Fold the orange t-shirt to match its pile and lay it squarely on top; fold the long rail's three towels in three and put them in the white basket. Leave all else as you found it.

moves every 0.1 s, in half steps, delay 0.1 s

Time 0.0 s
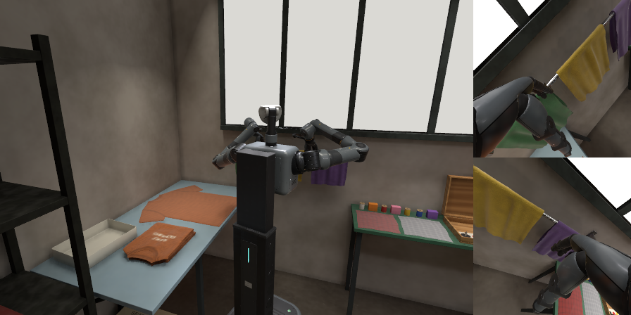C515 R624617685500600501557499582096t517487622i529606624m506607625r482607621e667589599 L542614741500600499443499418096t517513622i529394623m506393625r482393621e470629694

hold
B500500502
B500500507
B500500515
B500500523
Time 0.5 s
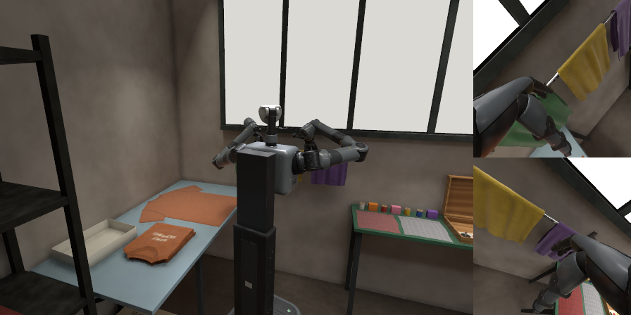C515 R623617686500600501556499583096t517487622i529606624m506607625r482607621e667589599 L540614741500600499444499417096t517513622i529394623m506393625r482393621e469629693

R496500501 L496500501 B500500530
B500500536
L497500499 B500500542
L497500499 B500500547
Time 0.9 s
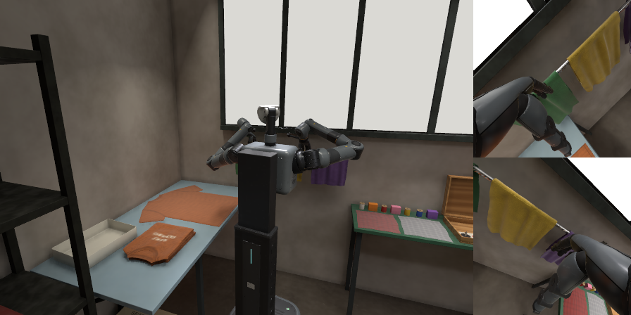C515 R613617694500600501548499588096t517487622i529606624m506607625r482607621e665589610 L525614741500600499452499412096t517513622i529394623m506393625r482393621e460629687

B500500553
B500500558
B500500564
L497500499 B500500568
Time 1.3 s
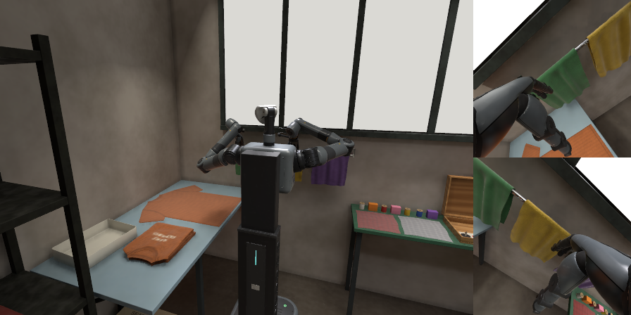C515 R594617704500600501532499595096t517487622i529606624m506607625r482607621e661589630 L500614736500600499467499405096t517513622i529394623m506393625r482393621e446629672

R497500499 B500500572
R497498499 B500500576
B500500579
B500500580
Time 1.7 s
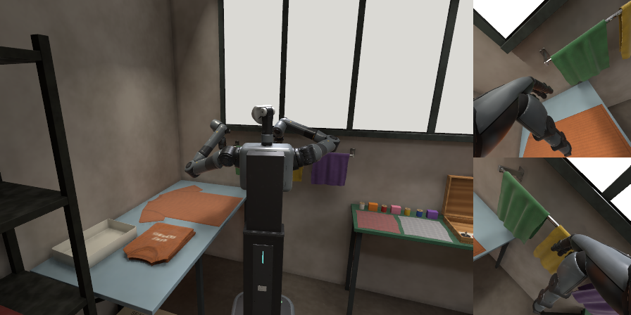C515 R567617714500600501511499599096t517487622i529606624m506607625r482607621e649589656 L468614723500600499489499401096t517513622i529394623m506393625r482393621e430629650

B500500581
R500500500 B500500583
B500500584
B500500584
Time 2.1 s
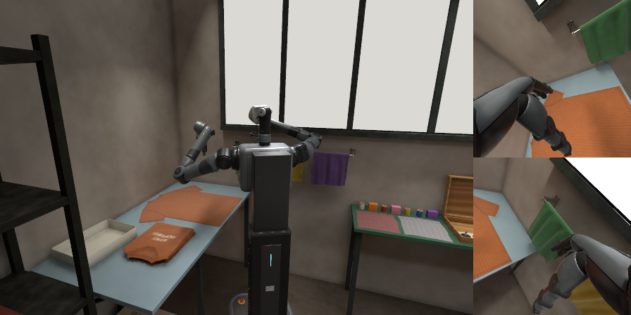C515 R535617716500600501485499599096t517487622i529606624m506607625r482607621e629589681 L437614701500600499514499401096t517513622i529394623m506393625r482393621e419629621

B500500583
B500500582
B500500579
B500500576
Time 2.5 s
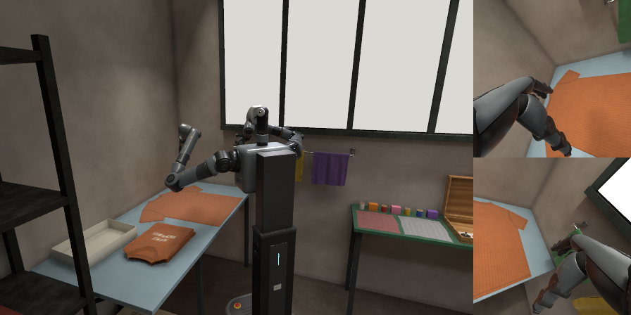C515 R504617711500600501461499592096t517487622i529606624m506607625r482607621e603589700 L413614672501600499539499408096t517513622i529394623m506393625r482393621e415629589

B500500572
B500500569
B500500565
R502500499 B500500559
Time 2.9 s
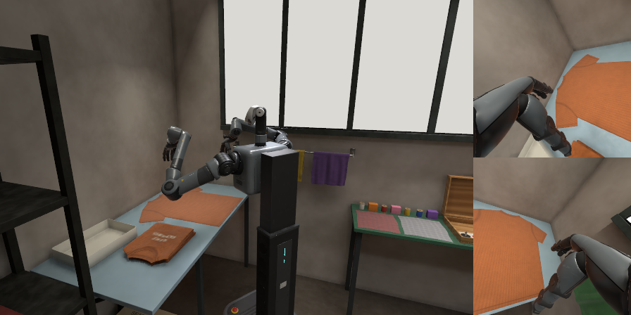C515 R478617700500600501442499581096t517487622i529606623m506607625r482607621e577589711 L398614642501600500558499418096t517513622i529394623m506393625r482393621e418629561

B500500553
R503500501 B500500548
B500500542
B500500535
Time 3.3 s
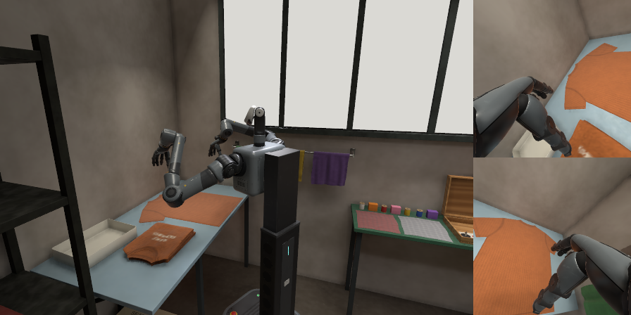C515 R461617689500600501430499571096t517487622i529606624m506607625r482607621e556589716 L391614618501600500570499429096t517513622i529394623m506393625r482393621e425629541

R503500501 L501500502 B500500528
L501500504 B500500522
B500500516
L501498504 B500500509
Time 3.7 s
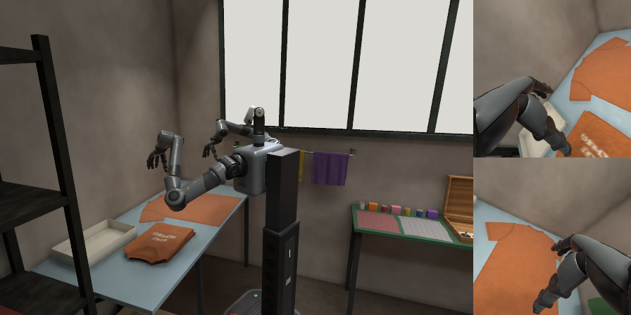C515 R454617682499600501424499565096t517487622i529606624m506607625r482607621e545589717 L390614606501600500576499435096t517513622i529394623m506393625r482393621e430629531

R501500502 B503500503
B512500499
B525500499
R494504507 B538500500
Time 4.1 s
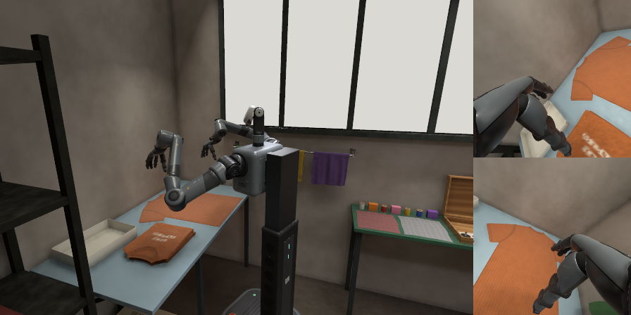C515 R451616683499600501423499564096t517487622i529606624m506607625r482607621e541589718 L388613606500600500577500436096t517513622i529394623m506393625r482393621e429629530

B547500500
B554500500
B556500501
B555500501
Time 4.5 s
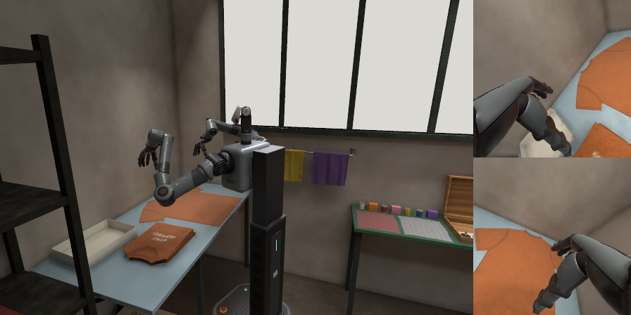C515 R433617698499600500423499564096t517487622i529606624m506607625r482607621e526589731 L370614621501600500577499436096t517513622i529394623m506393625r482393621e414629543

B550500501
B541500501
B530500501
B516500500
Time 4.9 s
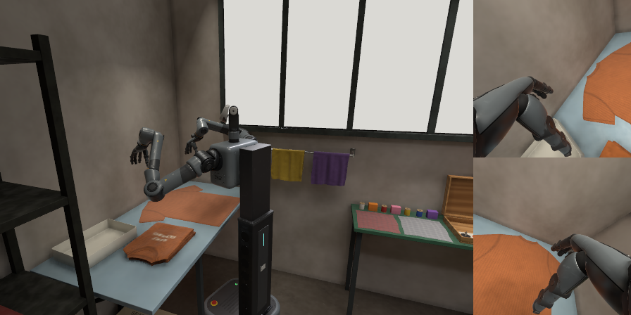C515 R417617711500600500423500564096t517487622i529606623m506607625r482607621e509589745 L354615635501600499577499436096t517513622i529394623m506393625r482393621e397629557

hold
hold
hold
hold
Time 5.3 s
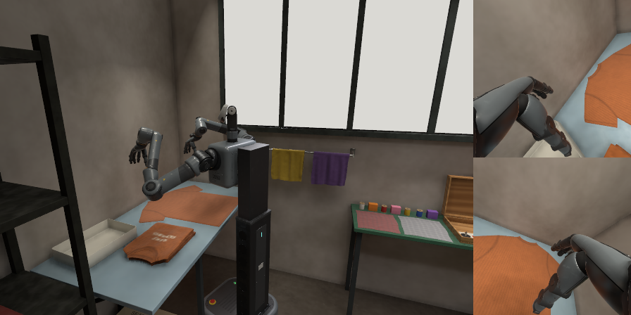C515 R416616712499600501423499564096t517487622i529606623m506607625r482607621e505589748 L353614635501600500577499436096t517513622i529394623m506393625r482393621e394629560

hold
hold
hold
hold
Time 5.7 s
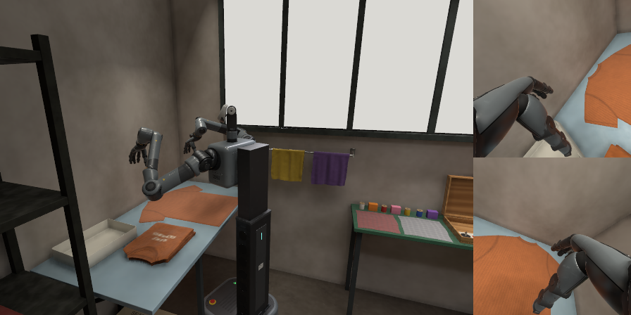C515 R415617712500600500423499564096t517487622i529606623m506607625r482607621e506589748 L352614636501600500577499436096t517513622i529394623m506393625r482393621e394629560

L496504484500494500500r500502500e507492480
L486514473500486500500t500494502i500503501m500502500r500505500e517484459
L477522462500480500500t500498501i500502501r500502500e524478446
L473526452500476500500t500496501i500503501r500504500e528486451
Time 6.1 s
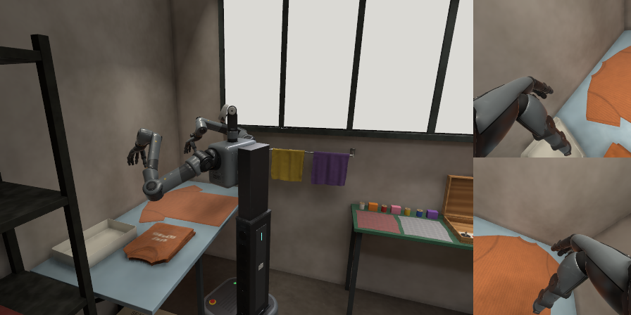C515 R416617712499600500423499564096t517487622i529606623m506607625r482607621e506589748 L351616632501600500581499441096t517510623i529395624m506394625r482396621e396627555

L472528442500470500500t500482504i499511503m500507501r500504500e531506463
L467532437501468502500t500495501i500504501m500505500r500505500
L465534436501468502500i500503500m500505500r500505500
L465534436498468501500t500502498i500501498m500505499r500505500
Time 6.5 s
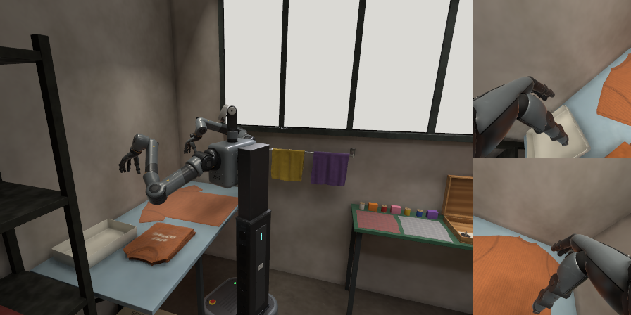C515 R416617712499600500423499564096t517487622i529606623m506607625r482607621e506589748 L343624617500600501593500464083t517502625i528405627m506400625r483402621e404628545

L464534434497466499500t500496499i500504498r500505500
L464534434500466500500t500495499m500507500r500505500
L465534436500466500500t500494499i500501499m500506500r500505500
L467534436498466501500t500497500i500504500m500508501r500505500
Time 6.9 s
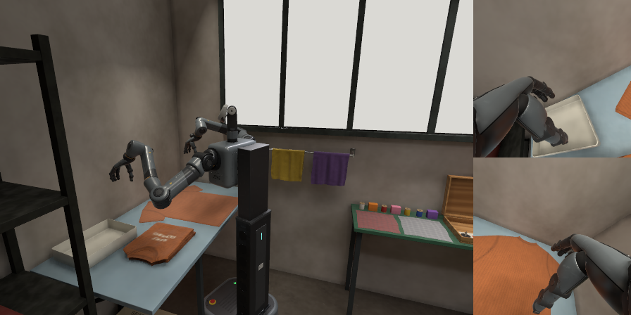C515 R416617712499600500423499564096t517487622i529606623m506607625r482607621e506589748 L336631604501600501599500486074t517498624i528409625m506406624r483407621e408631543

L465534436498468501500t500496500i500505500m500505500r500505500
L466534438498468501500t500496500i499507500m500505500r500505500
L470530443498470501500m500505500r500505500
L472528449499474503500t500497500i500504500m500505500r500505500
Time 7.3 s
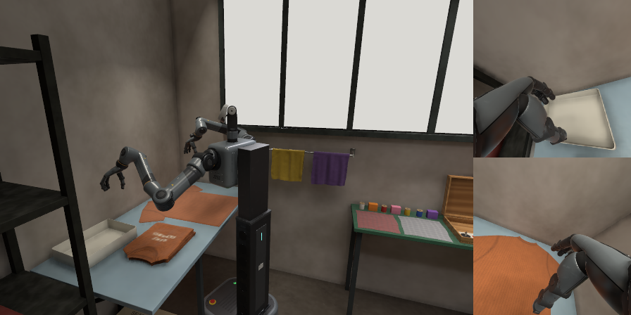C515 R416617712499600500423499564096t517487622i529606623m506607625r482607621e506589748 L328638590500600500599500511063t517493624i527415625m506413625r484413621e412633541

L478522459501478502500t500496500i500504500m500505500r500505500e506498493
L484516470500484500500i500504500m500504500r500504500
L492508484498492501500t500496500r500503500
L499502496t500498500m500501500
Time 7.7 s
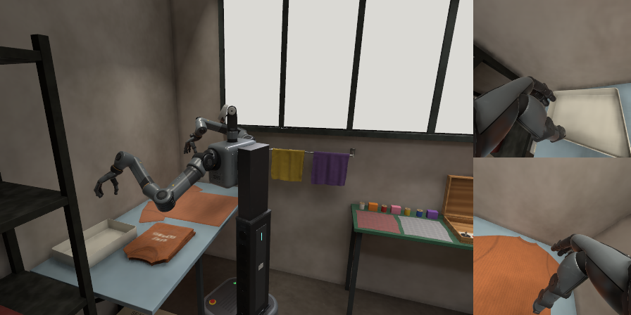C515 R416617712499600501423499564096t517487622i529606623m506607625r482607621e506589748 L323642582500600500597500526054t517490624i527419625m506419625r484419621e413633540

Lt500490499i500506499m500503499
L500498500500500500500t500499500i500501500m500501500
Lt500495500i500502500m500502500
R499502496 Lt500503500i500497500m500499500
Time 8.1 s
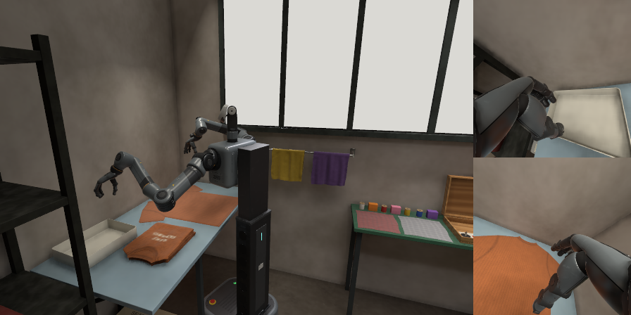C515 R416617712499600501423499564096t517487622i529606623m506607625r482607621e506589748 L323642582500600500597500526047t517484624i526422625m506421624r484420621e413633540

R498506490496498501500 Li500498500m500499500
R497510482490496502500e503504501
R494514472486494503500e503502501
R492518462482494505500e500502500
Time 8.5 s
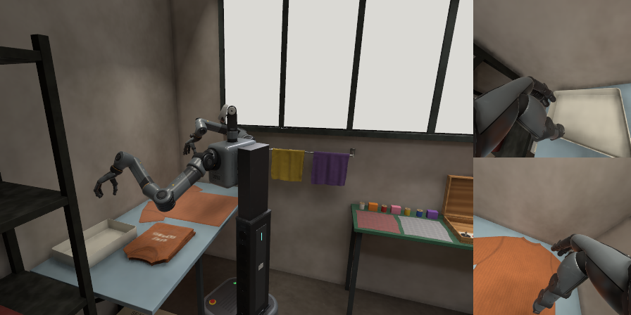C515 R415618709499600496422502562096t517487622i529606623m506607625r482607621e505590748 L323642582500600500597500526049t517486623i527420625m506420624r484420621e413633540

R493522447476492505500e500504500
R493524436472490504500e501510502
R494524427466490507500e500508500
R497522420459492505500e497510499
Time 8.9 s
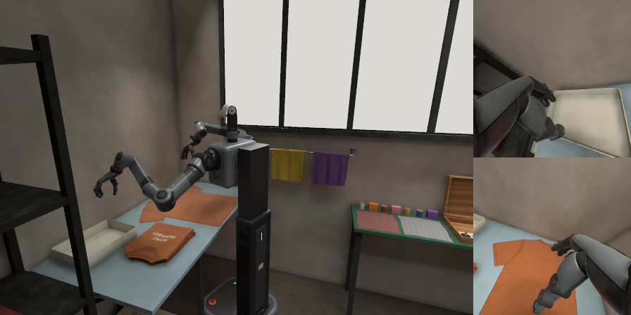C515 R413623696496597477417510556096t517487622i529606623m506607625r482607621e505591748 L323642582500600500597500526050t517486623i527420625m506420624r484420621e413633540

R501518412452494503500e497512499
R504514404446496504500e503512501
R507506401441500501500e502516499
R509496400435502499500e501516502
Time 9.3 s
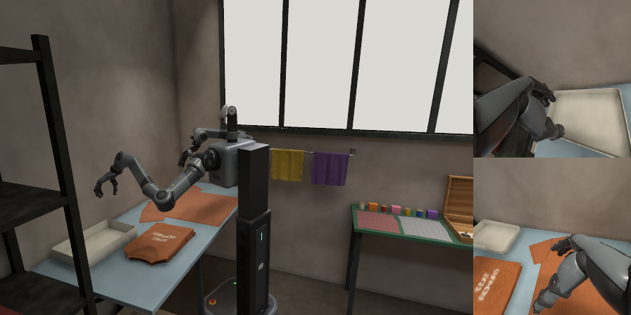C515 R413626674495582443415527545096t517487622i529606623m506607625r482607621e505593748 L323642582500600500597500526050t517486623i527420625m506420624r484420621e413633540

R510486402430506495500e501516502
R506474410424512493500e503518501
R504466421420518488500e505520502
R499458436417522485500e502518499
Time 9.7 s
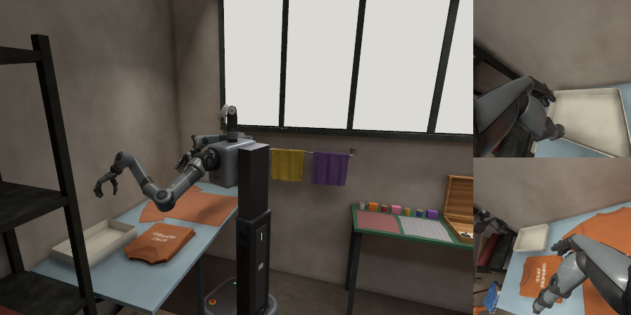C515 R415621652493541409419551529096t517487622i529606623m506607625r482607621e504597748 L323642582500600500597500526050t517486623i527420625m506420624r484420621e413633540

R489454455415528479500e499522498
R479456478413534475500e504522500
R468464501414540471500e501524497
R460474524409546464500e504528499
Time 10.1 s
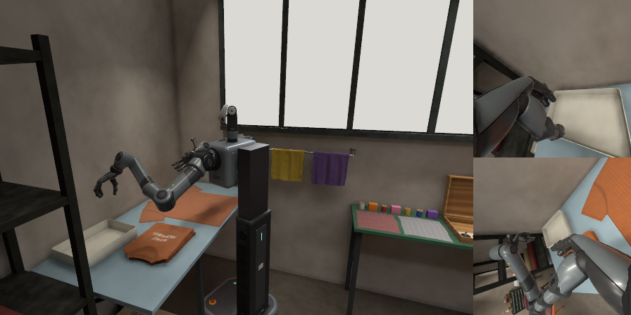C515 R410609644473481406434575504096t517487622i529606623m506607625r482607621e504600748 L323642582500600500597500526050t517486623i527420625m506420624r484420621e413633540

R445488547403552454500e496532495
R430504563393554438500e488540492
R425512561390544431500e480550486
R424518548389532427500e473556480
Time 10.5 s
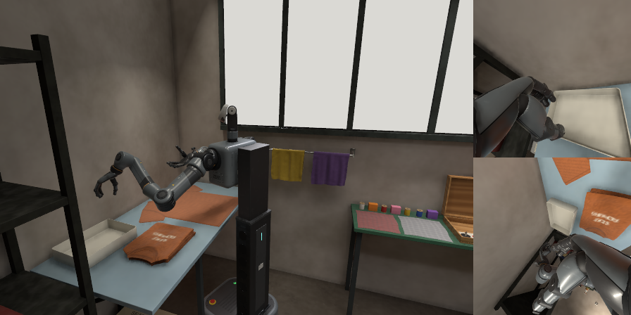C515 R396606656429446455461583461096t517487622i529606623m506607625r482607621e503607747 L323642582500600500597500526050t517486623i527420625m506420624r484420621e413633540

R428522536389522427500e471560475 L500500500
R437528526387518430500
R447532518388514431500
R454536509388512431500
